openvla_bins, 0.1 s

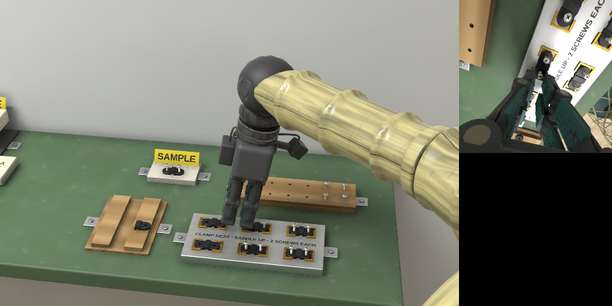R 15 95 1127, -17 83 53, -5 53 -84, 13. Camera 1533, 0 -84 -54

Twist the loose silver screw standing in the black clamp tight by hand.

129 129 126 129 96 108 29
